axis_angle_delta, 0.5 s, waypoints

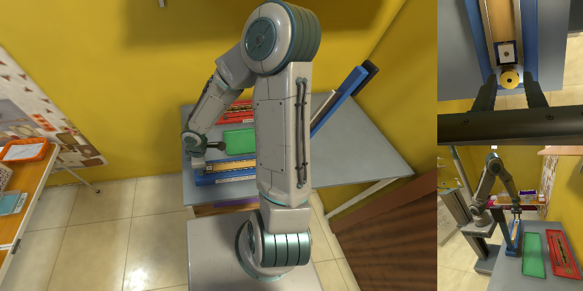R 379 160 91, 0 0 -100, -100 3 0, 36. Base. Head -8 54. Camera -4 140 760, 58 -8 -81, -14 -99 0

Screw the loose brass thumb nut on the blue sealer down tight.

position: 0.0 -0.1 0.0; rotation: 0.00 0.00 1.00 17.3; gripper: 1.1
base: 0.0 0.0 0.0
